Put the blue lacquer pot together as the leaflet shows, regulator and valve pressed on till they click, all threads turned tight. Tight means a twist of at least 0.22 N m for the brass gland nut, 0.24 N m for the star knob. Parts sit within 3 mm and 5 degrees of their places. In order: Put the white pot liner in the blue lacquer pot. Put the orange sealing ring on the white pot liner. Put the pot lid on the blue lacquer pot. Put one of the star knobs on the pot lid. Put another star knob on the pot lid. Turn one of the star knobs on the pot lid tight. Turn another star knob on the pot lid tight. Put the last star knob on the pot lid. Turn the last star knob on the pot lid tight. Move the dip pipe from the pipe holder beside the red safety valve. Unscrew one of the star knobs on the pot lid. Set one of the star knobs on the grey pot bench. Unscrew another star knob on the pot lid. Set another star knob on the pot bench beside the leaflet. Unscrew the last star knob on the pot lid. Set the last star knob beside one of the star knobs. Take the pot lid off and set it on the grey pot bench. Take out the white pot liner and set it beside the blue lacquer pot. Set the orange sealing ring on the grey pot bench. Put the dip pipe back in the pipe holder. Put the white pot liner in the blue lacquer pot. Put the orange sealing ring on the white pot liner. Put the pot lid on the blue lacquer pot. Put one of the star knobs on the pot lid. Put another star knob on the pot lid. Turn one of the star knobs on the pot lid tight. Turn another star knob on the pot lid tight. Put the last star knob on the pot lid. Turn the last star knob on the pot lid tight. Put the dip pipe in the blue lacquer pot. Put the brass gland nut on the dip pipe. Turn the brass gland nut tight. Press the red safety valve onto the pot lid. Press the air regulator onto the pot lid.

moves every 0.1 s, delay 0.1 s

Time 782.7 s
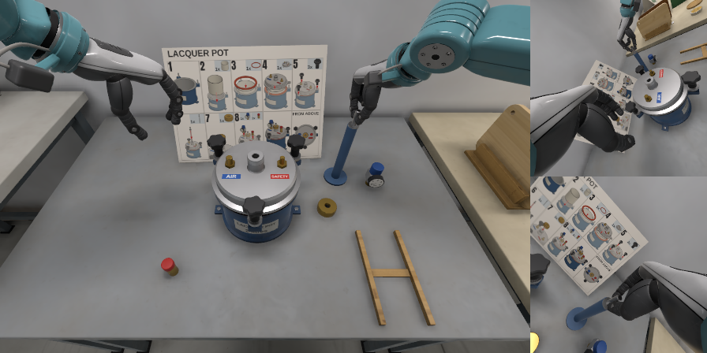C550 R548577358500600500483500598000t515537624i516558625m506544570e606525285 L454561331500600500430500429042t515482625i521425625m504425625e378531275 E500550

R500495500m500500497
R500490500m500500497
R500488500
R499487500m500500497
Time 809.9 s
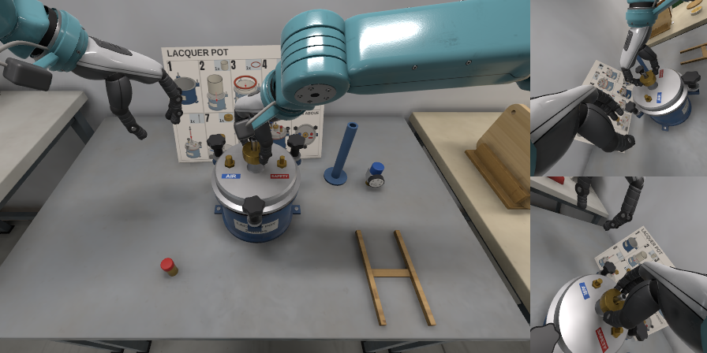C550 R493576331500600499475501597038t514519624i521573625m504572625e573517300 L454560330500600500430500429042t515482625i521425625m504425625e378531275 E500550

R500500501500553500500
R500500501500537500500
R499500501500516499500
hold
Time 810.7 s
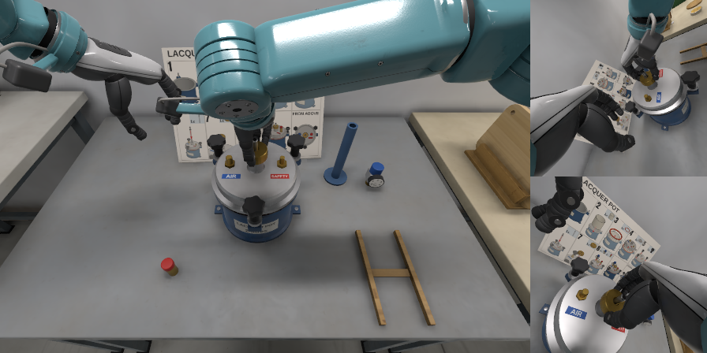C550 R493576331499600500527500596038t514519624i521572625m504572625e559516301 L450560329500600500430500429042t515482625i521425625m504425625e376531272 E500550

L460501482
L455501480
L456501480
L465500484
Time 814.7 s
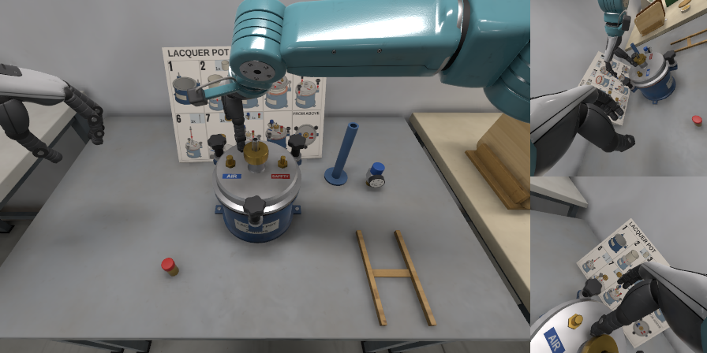C550 R487576348500600500466500594084t519500626i521599626m504599625e566521301 L426560318501600500430500429042t515482625i521425625m504425625e365534249 E500550

R523500485t494496498
R513500476t497493498
R498500473t500493499
R485500476t503493499
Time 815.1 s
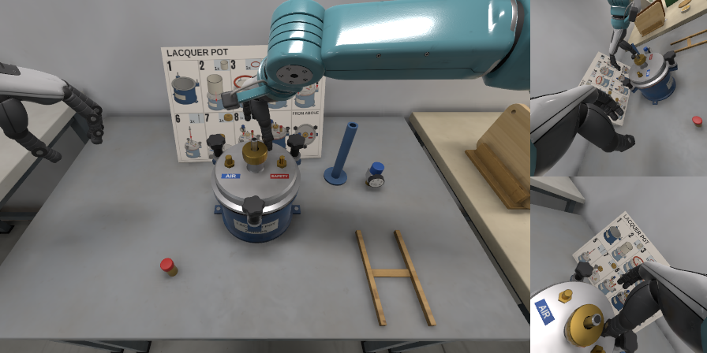C550 R494576341500600500466500594086t508498624i521599626m504599625e574520300 L426560318501600500430500429042t515482625i521425625m504425625e365534249 E500550

R474500486t506494500e479496503
R470500500t509499501e471498504
R475500515t510504502e473502504
R485501526t507509503e480505503
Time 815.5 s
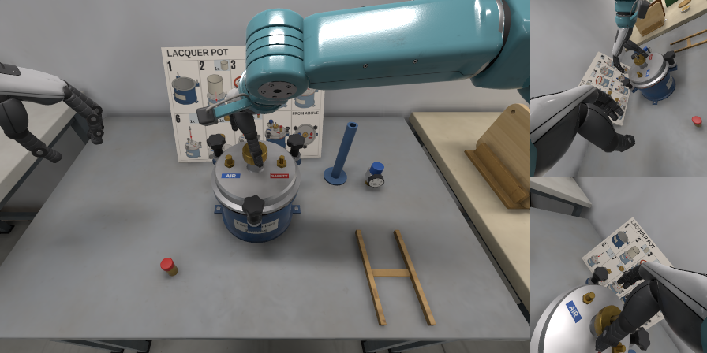C550 R484576340500600500465500594096t516485622i521599626m504599625e565519302 L426560318501600500430500429042t515482625i521425625m504425625e365534249 E500550

R501501529t502511503e496505501
R515500526t497510502e508504500
R526501514t493507501e521501498
R530502502
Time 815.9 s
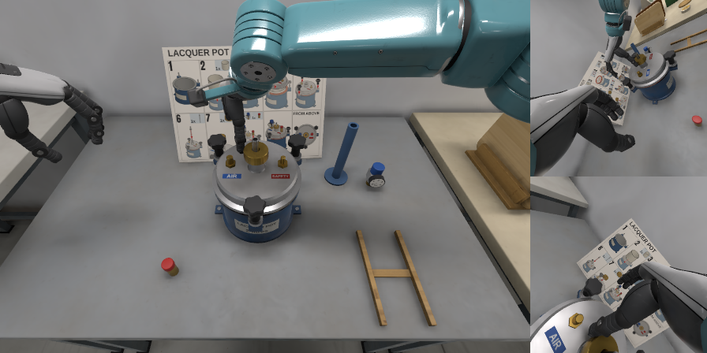C550 R488576349500600500466500594082t523502626i521599626m504599625e566521301 L426560318501600500430500429042t515482625i521425625m504425625e365534249 E500550

R524501486500499500500t490496499
R514500475t492491498
R498500471t496488498
R485500475t501488498
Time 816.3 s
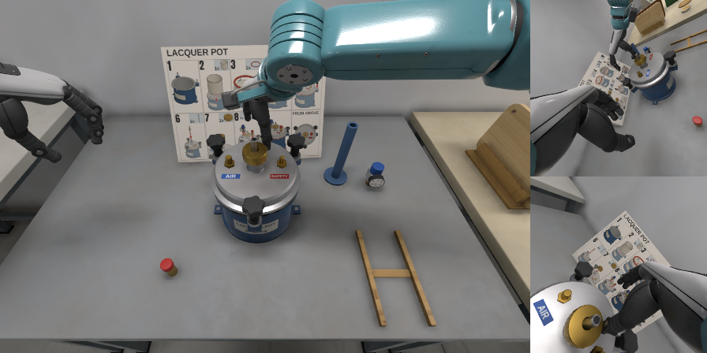C550 R495576342500600500465500594083t510501625i521599626m504599625e574520300 L426560318501600500430500429042t515482625i521425625m504425625e365534249 E500550

R474500486t505491499
R470500500t508496500
R475501515t509502502e472502504
R485500526t507507503e480501502
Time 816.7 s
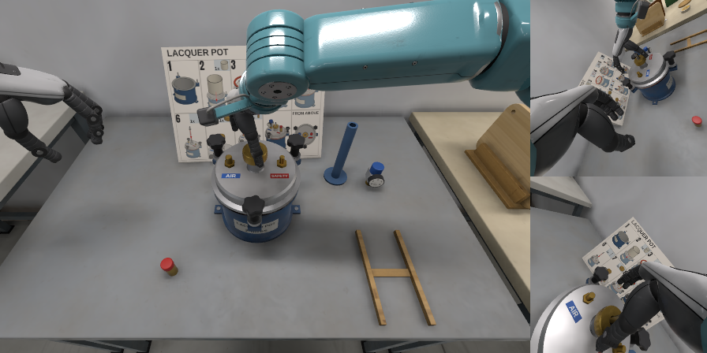C550 R485576338500600500465500594096t513484621i521599626m504599625e565520302 L426560318500600500430500429042t515482625i521425625m504425625e365534249 E500550

R501500529t502511503
R515501526t497512503
R526501515t493509502
R531502501t490503500
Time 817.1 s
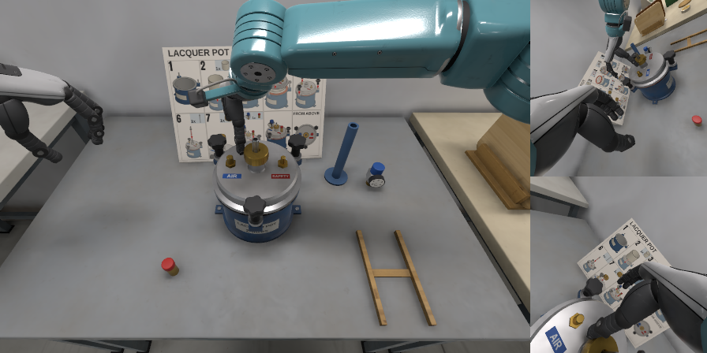C550 R486576348500600500466500594086t526498625i521599626m504599625e566521302 L426560318501600500430500429042t515482625i521425625m504425625e365534249 E500550

R525502485t489497499
R514501475t491491498
R498501472t496488498e506492497
R485500475t501488498e491492500
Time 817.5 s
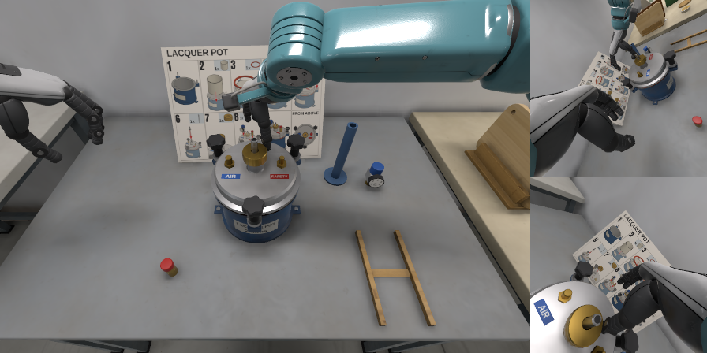C550 R495577343500600500465500594083t509501625i521599626m504599625e574520300 L426560318501600500430500429042t515482625i521425625m504425625e365534249 E500550

R474500486t505491499
R471500497t508496500
R479500503t509502502
Rt507507502
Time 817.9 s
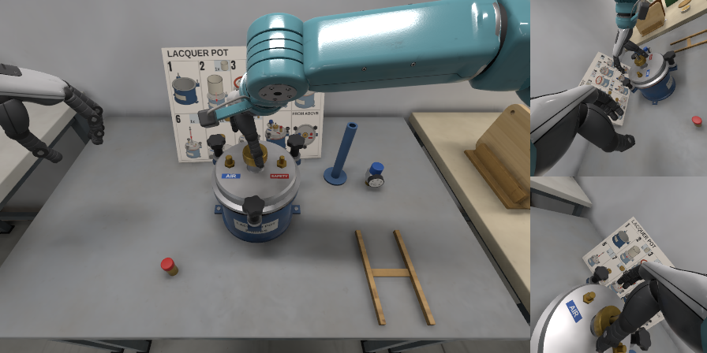C550 R486577338500600500465500594096t512485622i521599626m504599625e566520302 L426560318501600500430500429042t515482625i521425625m504425625e365534249 E500550

Rt504508502
Rt502507502
R499501499t499504501i500498500m500497500
R497501496500499500500t497502501i500492500m500492500
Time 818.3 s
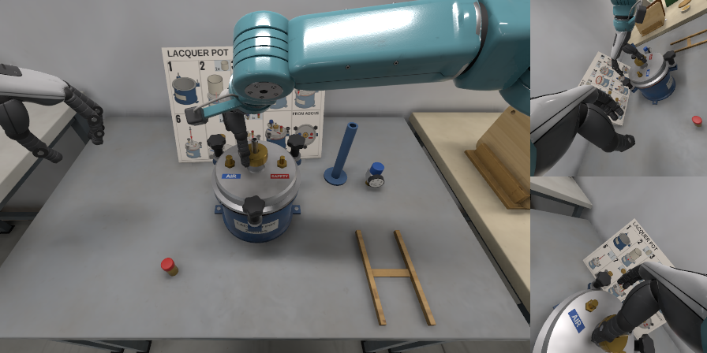C550 R485577338500600500466500594091t518492624i521598626m504599625e566520302 L426560318501600500430500429042t515482625i521425625m504425625e365534249 E500550

R496500492500498500500i500489500m500488500
R499499492500496500500i500490500m500488500
R502499495500494500500t499500500i500496500m500494500
R505500497500493500500t500507501m500501500
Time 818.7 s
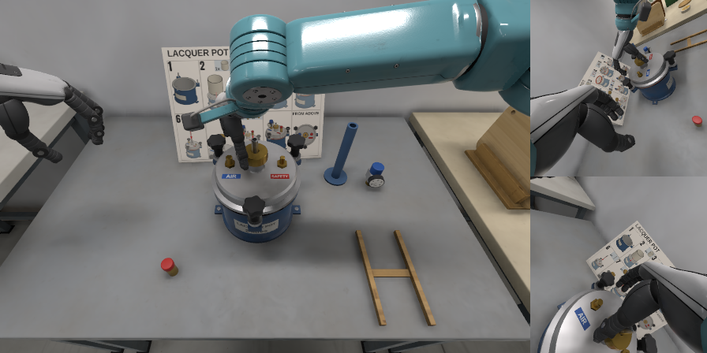C550 R484577335500600500460500592078t515493625i521587626m504586625e567520301 L426560318501600500430500429042t515482625i521425625m504425625e365534249 E500550

R506500498500494500500t500501500i500499500m500498500
R505500498500494500500t500505500i500497500m500496500
R505500498500494500500t499496499m500495500
R505500497500493501500i500496500
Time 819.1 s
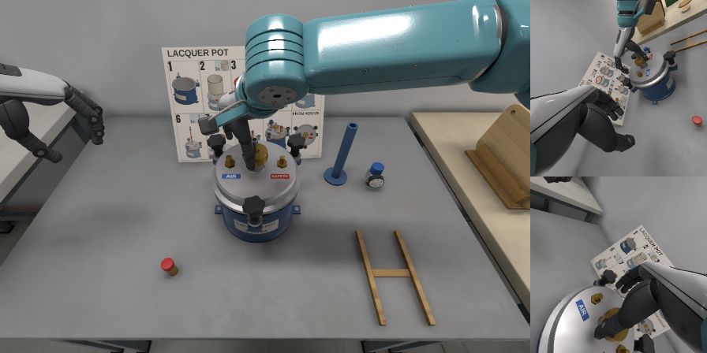C550 R486577335500600500453500588072t516497625i521585626m504584625e571520301 L426560318501600500430500429042t515482625i521425625m504425625e365534249 E500550

R505500497500493500500t499503501i500498500
R505500497500494500500t500514501i500494499m500496499
R505499498500494500500t500501500i500499500m500499500
R506499498500494500500
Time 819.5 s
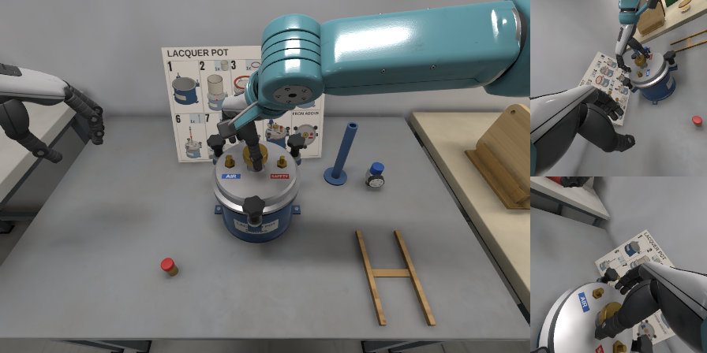C550 R488577333500600500445500584064t516501626i521580625m504581625e575521300 L426560318501600500430500429042t515482625i521425625m504425625e365534249 E500550

R505500498500493500500t499503501i500496500m500498500
R505501497499493500500t500516501i500489499m500495499
R505500497499494500500t500521501i500487498m500494499
R506500497500494500500t500496498i500505500m500503500e509498497
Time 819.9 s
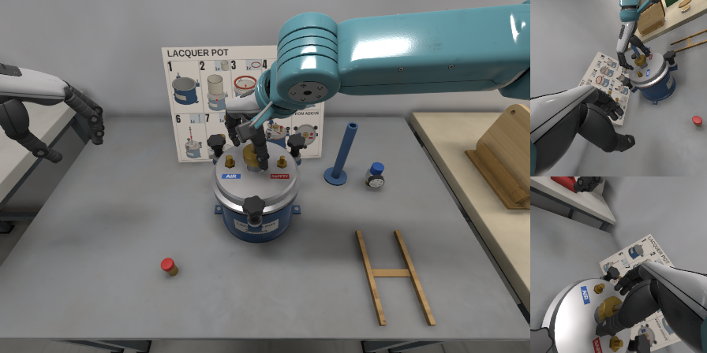C550 R490577332500600500437500578054t515507626i521574625m504577625e579522299 L426560318501600500430500429042t515482625i521425625m504425625e365534249 E500550

R505500498500494500500t499491499i500500501m500500501
R505500498500494500500t499499500i500496500m500497500
R504499498500493500500t500515500i500492499m500496499
R503499499500489500500t500496499i500509500m500505500
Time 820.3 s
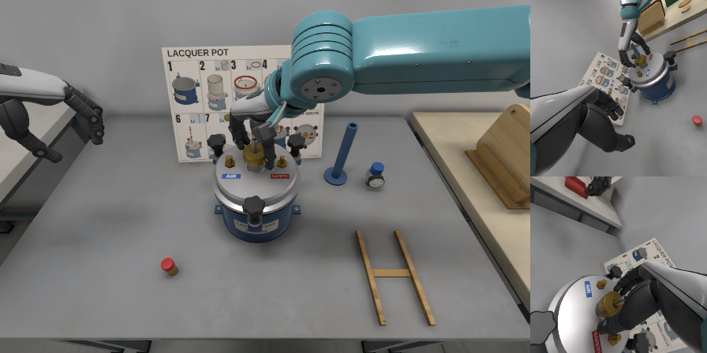C550 R493577331500600500430500572054t515505626i521572625m504576625e582522298 L426560318501600500430500429042t515482625i521425625m504425625e365534249 E500550

R501500499500482500500t500496498
R501501499500471500500t500495498
R501500500500462500500t500506499
R500500501500456500500t500505500i500497500m500498500e493528506
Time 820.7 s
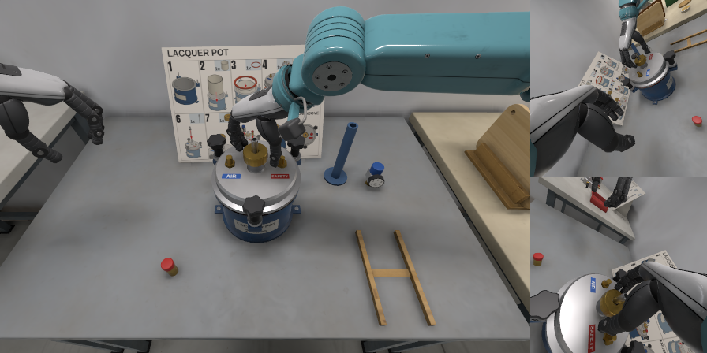C550 R493577331500600500408500539059t515507624i521581625m504582625e584527298 L426560318501600500430500429042t515482625i521425625m504425625e365534249 E500550

R500500500500452500500t500513500i500491499m500495499
R500501500500450500500t500502500i500501500m500501500
R500500500501448500500m500502500
R500501500501447500500e452505509
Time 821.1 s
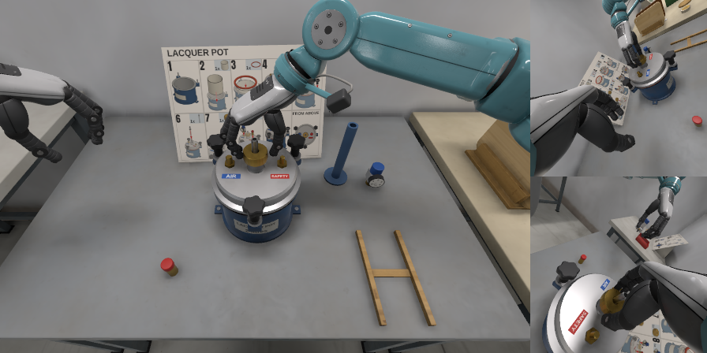C550 R493576331500600500405499468052t515513624i521580625m504581625e573537302 L426560318500600500430500429042t515482625i521425625m504425625e365534249 E500550

R500501500501446500500
R500500500501446499500
R500500499501446499500e429483496
R500500500501456499500
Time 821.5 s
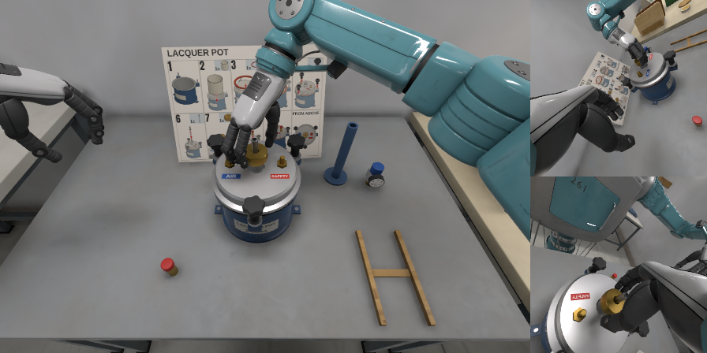C550 R493577330498600499447498415055t515512624i521582625m504581625e548534303 L426560318500600500430500429042t515482625i521425625m504425625e365534249 E500550

R501498501501477499500
R501500501501493498500
hold
R500500500
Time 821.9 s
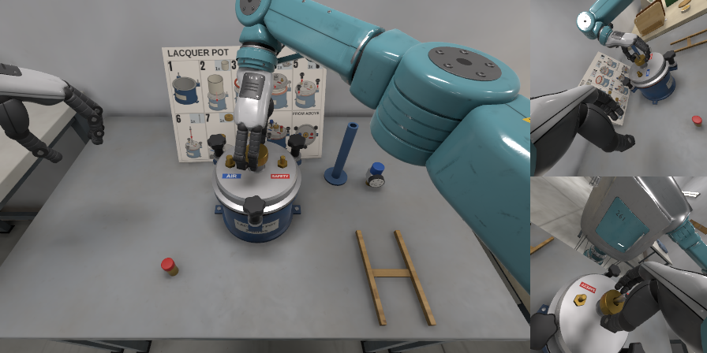C550 R493577331499600499474499403055t515512624i521582625m504581625e538533301 L426560318500600500430500429042t515482625i521425625m504425625e365534249 E500550

hold
hold
R500500501501502500500t500506500i500495500m500495500
R500500501501504500500
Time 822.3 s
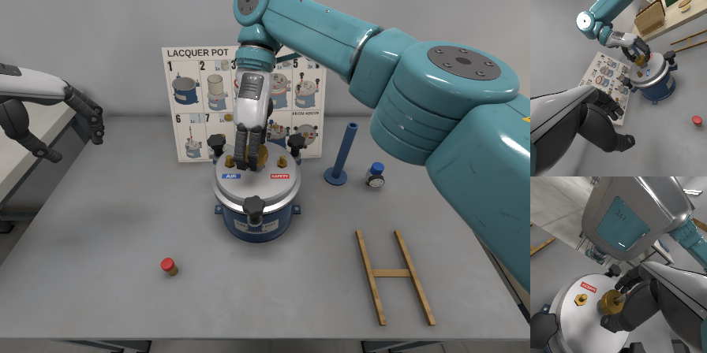C550 R494577331500600500474500403055t515512624i521582625m504581625e539532301 L426560318501600500430500429042t515482625i521425625m504425625e365534249 E500550

R501500500500505500500i500495500
R501500500499505500500t500504500i500495500m500495500
R500500500500505500500t500504500i500495500
R499500500500507500500i500495500m500496500
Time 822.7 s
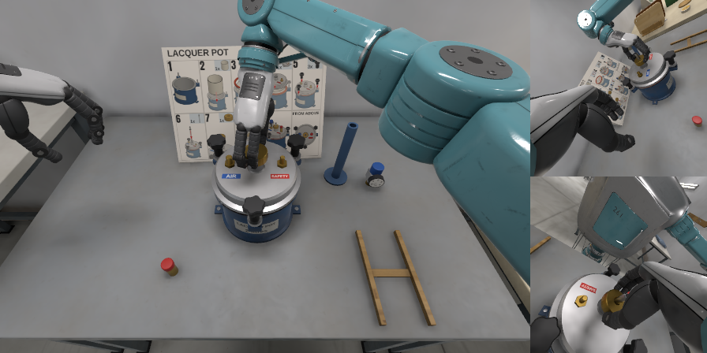C550 R494576331500600500467500405042t515518624i521575625m504575625e542533302 L426560318501600500430500429042t515482625i521425625m504425625e365534249 E500550

R500500500500510500500t500505499i500496499m500499499e516497503
R500500500500513500500t502521495i499487497m500494498
R500500501500516500500t503536488i499478493m500489496
R500500501500520501500t504539486i499474492m500486496
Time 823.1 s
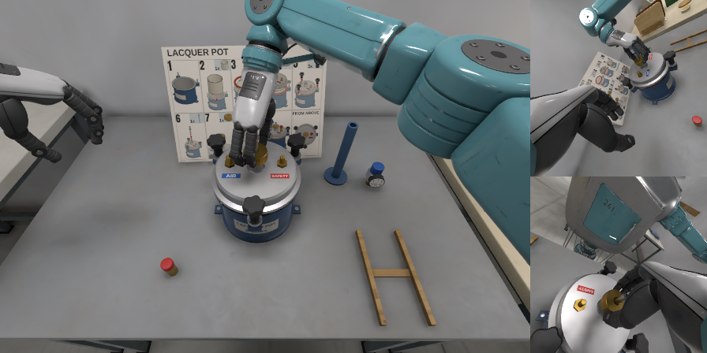C550 R494576330500600500450500413038t515521624i521574625m504574625e550532303 L426560318501600500430500429042t515482625i521425625m504425625e365534249 E500550

R499500500500530501500t504538486i499473492m501485496
R499500501500541501500m501485496e549499499
R499500501500546501500t504538485
R499500501500547501500
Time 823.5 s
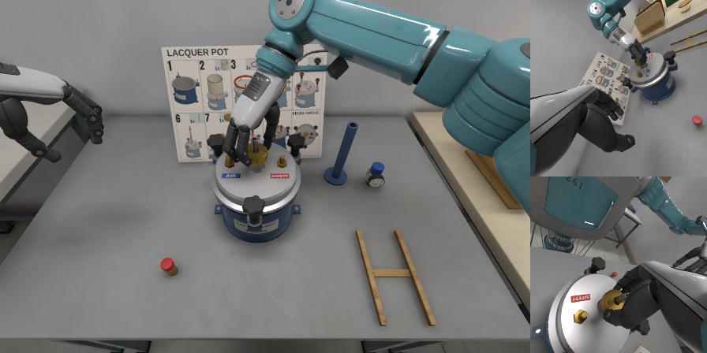C550 R493577331500600500418500443037t516522624i522573625m504574625e568532303 L426560318501600500430500429042t515482625i521425625m504425625e365534249 E500550

R499500502500547501500e539484491
R499499502500545501500
R500500501500492500500
R500500503500475500500t510539485
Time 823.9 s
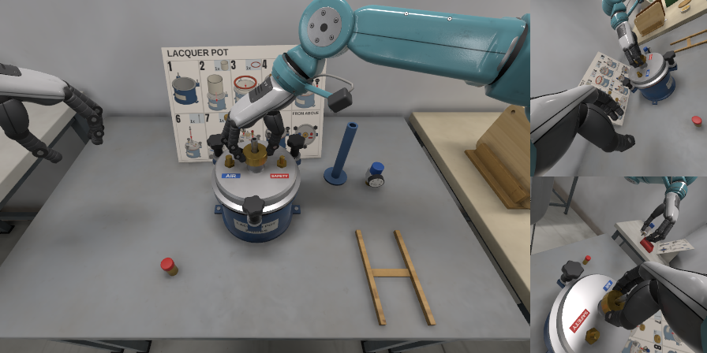C550 R493576330501600500400501498036t510521624i523571625m505575625e578528301 L426560318501600500430500429042t515482625i521425625m504425625e365534249 E500550

hold
hold
hold
R500501501500506500500
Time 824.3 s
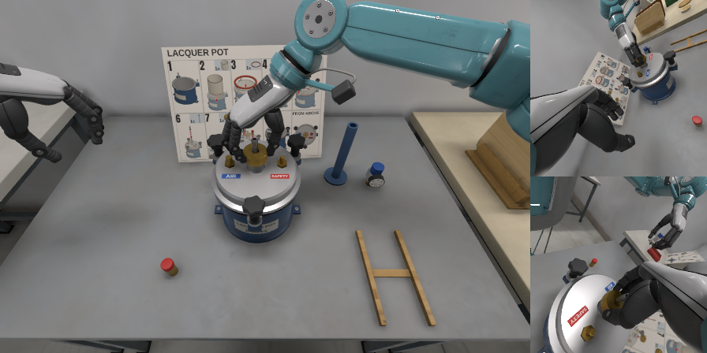C550 R493577330500600500403500475036t517521624i522571625m504573625e576530301 L426560318501600500430500429042t515482625i521425625m504425625e365534249 E500550

R500500501501512500500
R500500501501515500500
R500500502500515501500
R499500503500516501500
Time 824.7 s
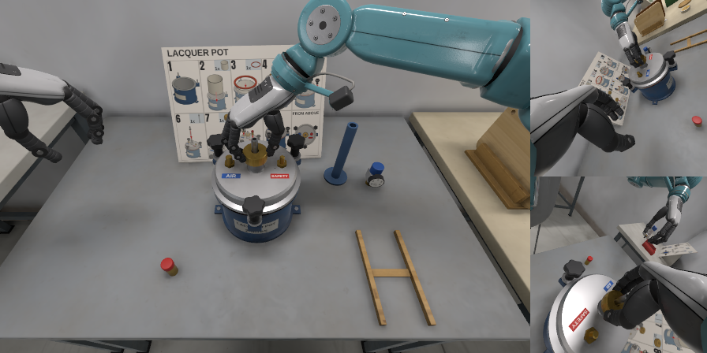C550 R493577330500600500400500493036t512521624i522571625m505574625e580528300 L426560318501600500430500429042t515482625i521425625m504425625e365534249 E500550

R499500504501516500500
R500500504501512500500
R500501501500499500500t512540485i497477492m499484495
hold
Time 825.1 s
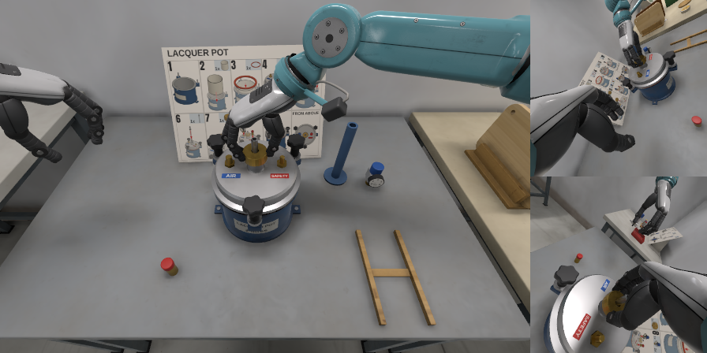C550 R493577329500600500400500504036t509521624i523570625m505575625e581527300 L426560318501600500430500429042t515482625i521425625m504425625e365534249 E500550

Rt514540485
R499500502
hold
R499500502500502500500t512536488i498479493m500485495 Lt500499500i500501500m500501500
R499501502t505517496i499490497m500493498
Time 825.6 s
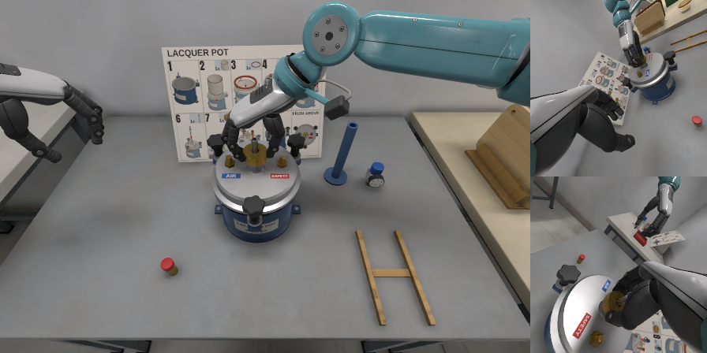C550 R493577329500600500400500502036t512521624i522570625m504574625e581527300 L426560318500600500430500429042t515482625i521425625m504425625e365534249 E500550

Rt499500500i500501500m500501500
Rt499499500
R500500502t500499500i500502500m500502500
R500494501t500499500i500502500m500502500 L501503499500502500500
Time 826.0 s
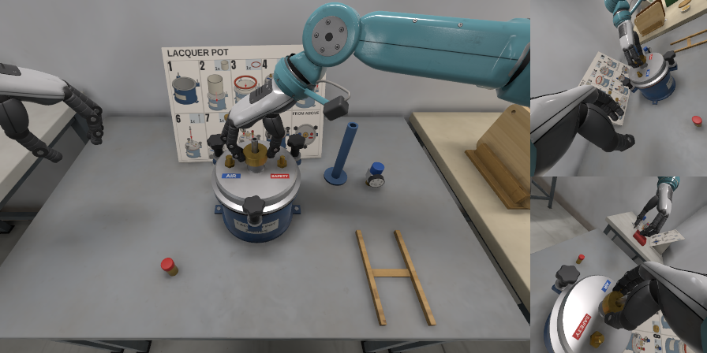C550 R493577329500600500400500503041t511518624i522572625m504576625e581527300 L426560318501600500430500429040t515481625i521426625m504426625e365534249 E500550

R500486501t500498499i500504500m500504500 L504506496500506500500
R500478501t502493500i499509500m500507500 L507511493500510500500
R500473500t503494500m500505500 L509515490500514500500
R501470500t503497501i499504500m500501500e497483498 L510518489500517500500
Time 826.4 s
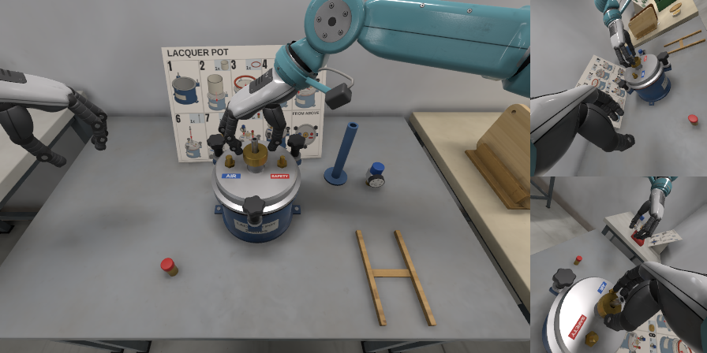C550 R493568330500600500400500503054t513512624i522580625m504582625e581524299 L429564315500600500421500439040t515481625i521426625m504426625e365535248 E500550

R503471500t502500500 L511519488500519500500
R513476503t501502500 L512520487500519500500
R525483508 L513520487500519500500
R537491511 L513520488500519500500
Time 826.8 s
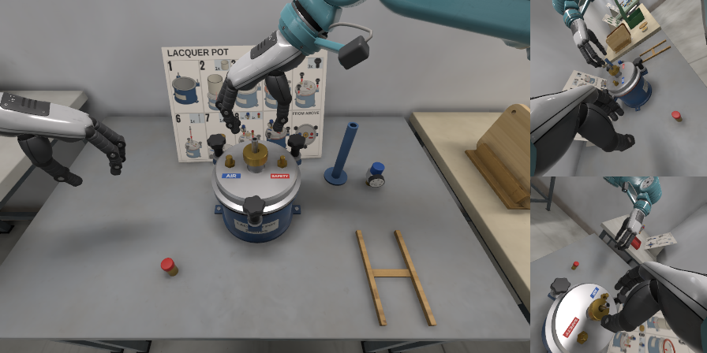C550 R497559331500600500400500503053t514513624i521581625m504581625e584519297 L433572310500600500409500460040t515481625i521426625m504426625e365537250 E500550

R545499513e527506490 L512520488499519500500
R549503515e527507489 L511520487499519500500
R550503515e524505489 L512520487500519500500
R550503515 L512520487500519500500
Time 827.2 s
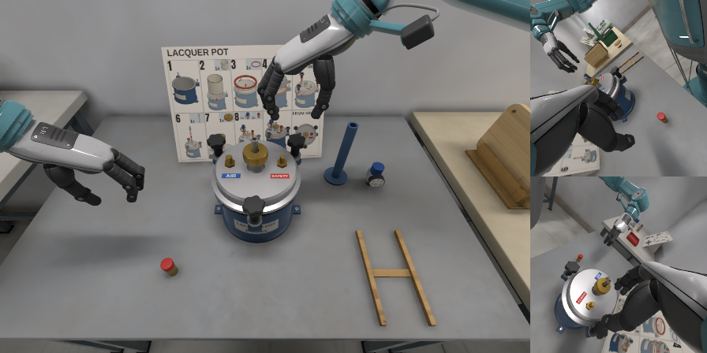C550 R516558336500600500400500503053t515513624i521581625m504581625e595522292 L438580305500600500401500487040t515481625i521426625m504426625e366539253 E500550

R549504515 L512520488500519500500
R548504515 L512520488500519500500
R545502514 L512520488500519500500
R537502511e509502494 L511520487500519500500
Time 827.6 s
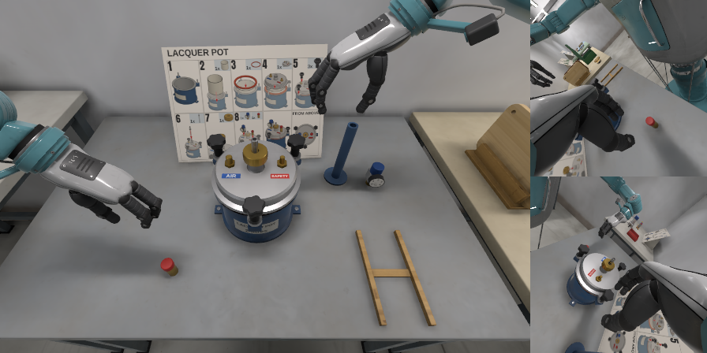C550 R536559342499600500400499503052t515513624i521581625m504581625e602525288 L443589300500600500401500515040t515481625i521426625m504426625e369543258 E500550

R527502508e506499495 L511520488500519500500
R515501504 L511520489500518500500
L510521489500516500500e508508513
L507521492500512500500e506505510
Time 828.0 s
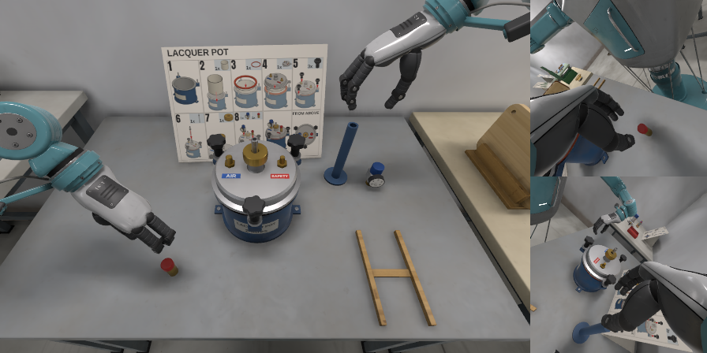C550 R546560345500600500400500503052t515513624i521581625m504581625e604525287 L448598294500600500410500543040t515481625i521426625m504426625e372547264 E500550

L504522495500507500500
L502522498500503500500
L501520499
L501513500
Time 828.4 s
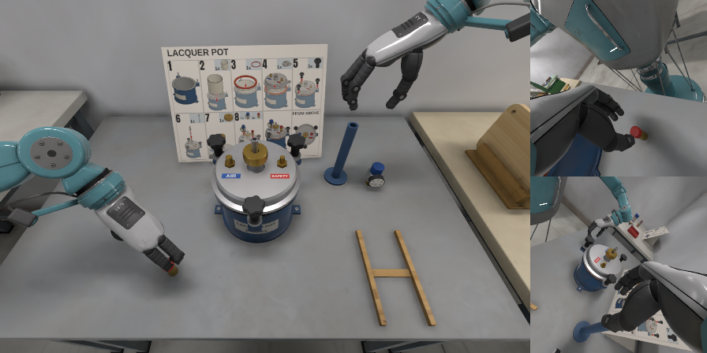C550 R546560345500600500400500503052t515513624i521581625m504581625e604525287 L449606293500600500413500549040t515481625i521426625m504426625e374550266 E500550

hold
L500501500
hold
hold
hold
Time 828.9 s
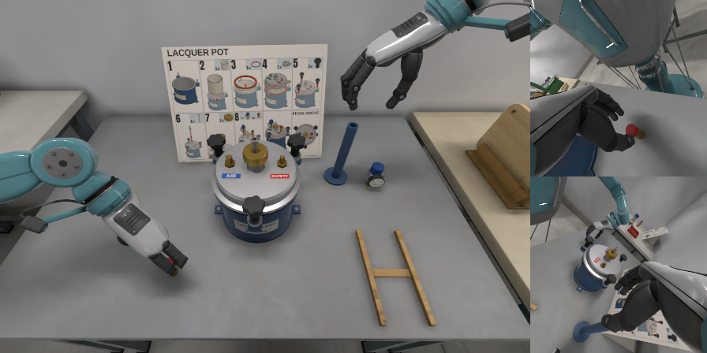C550 R546560345500600500400500503052t515513624i521581625m504581625e604525287 L450609293500600500413500549040t515481625i521426625m504426625e374550266 E500550

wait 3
L500505500t500496500i500504500m500504500
L500510500t500495500i500505500m500505500
L499513500t500495500
L499514501500501500500t500491498i500505499
L499514501t500498500i500501500m500501500
